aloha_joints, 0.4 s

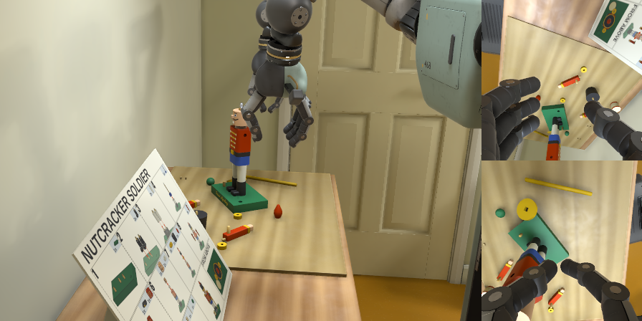R joints 128 47 -123 118 -74 21 -11, 470 -250 251, 0 2 -100, -98 21 1, 3, tips 0 -14 145, 23 102 129, 0 6 147, -23 102 129. L joints 130 43 -120 110 -64 30 -17, 516 179 302, 3 -24 -97, 100 9 1, 45, tips 0 33 145, 23 -30 146, 0 -30 146, -23 -30 146. Torso joints 775. Base. Camera 668 1179 590, -8 -94 -32, -100 8 2
[2.262, 0.758, -2.102, 1.916, -1.117, 0.522, -0.295, 0.36, 0.000, 0.033, 0.145, 0.023, -0.030, 0.146, 0.000, -0.030, 0.146, -0.023, -0.030, 0.146, 2.240, 0.812, -2.150, 2.060, -1.288, 0.365, -0.190, 0.02, 0.000, -0.014, 0.145, 0.023, 0.102, 0.129, 0.000, 0.006, 0.147, -0.023, 0.102, 0.129, 0.775, 0.000, 0.000, 0.000]

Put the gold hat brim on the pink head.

[2.262, 0.759, -2.102, 1.916, -1.117, 0.522, -0.295, 0.36, 0.000, 0.032, 0.144, 0.023, -0.030, 0.146, 0.000, -0.030, 0.146, -0.023, -0.030, 0.146, 2.240, 0.812, -2.150, 2.060, -1.288, 0.365, -0.189, 0.62, 0.000, -0.061, 0.149, 0.023, 0.080, 0.144, 0.000, 0.055, 0.151, -0.023, 0.082, 0.143, 0.775, 0.000, 0.000, 0.000]
